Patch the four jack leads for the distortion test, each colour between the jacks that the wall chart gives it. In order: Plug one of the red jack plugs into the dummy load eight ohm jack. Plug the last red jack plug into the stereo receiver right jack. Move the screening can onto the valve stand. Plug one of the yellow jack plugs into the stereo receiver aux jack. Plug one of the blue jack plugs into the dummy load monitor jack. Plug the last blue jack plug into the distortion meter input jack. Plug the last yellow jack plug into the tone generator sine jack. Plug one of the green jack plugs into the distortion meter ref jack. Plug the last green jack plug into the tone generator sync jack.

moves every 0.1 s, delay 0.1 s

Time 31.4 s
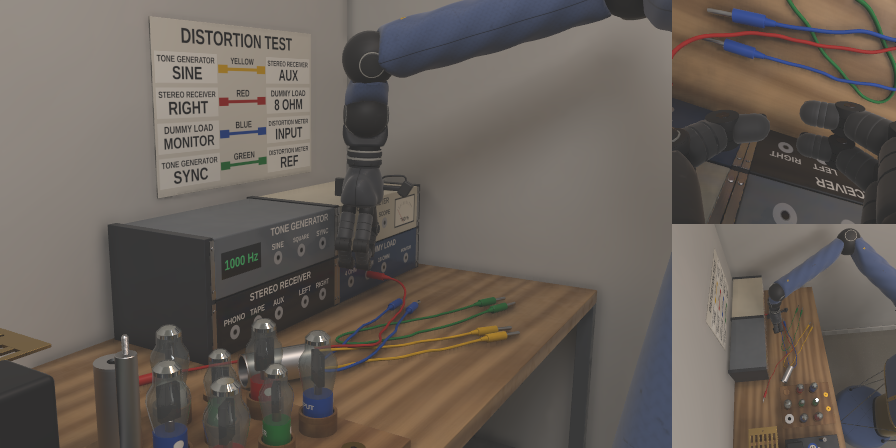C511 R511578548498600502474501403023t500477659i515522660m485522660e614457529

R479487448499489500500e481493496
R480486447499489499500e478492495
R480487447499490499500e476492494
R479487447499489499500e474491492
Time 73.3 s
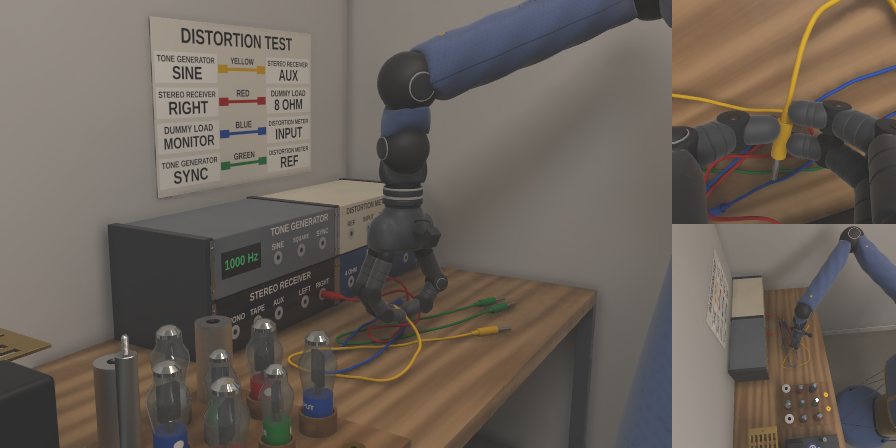C511 R524589509501600499412500452004t500485657i515512659m485513659e621458530

R464499499500469500500e465496496
R464501501500471501500e466497495
R464503503500474501500
R467506506500480501500
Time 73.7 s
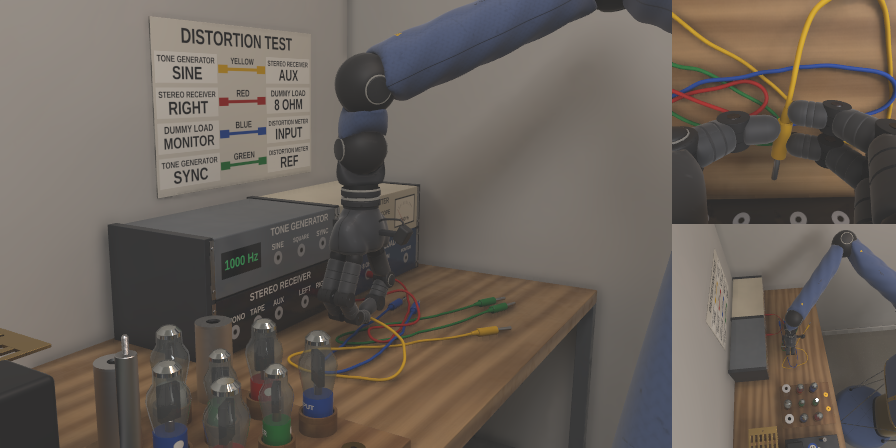C511 R508589510501600499442500419004t500485657i515512659m485513659e605455528

R472509508501489500500
R480510509501496500500
R486508507
R492504504
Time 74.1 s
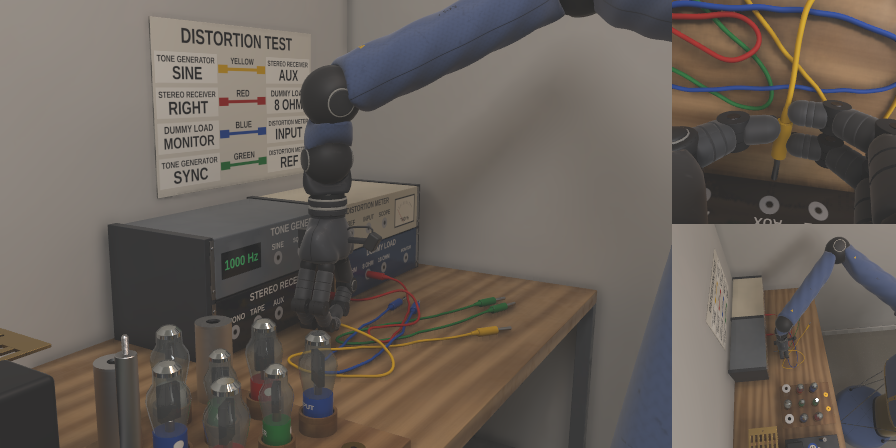C511 R497594514501600499455500411004t500485657i515512659m485513659e593457526

hold
R499498499
hold
hold
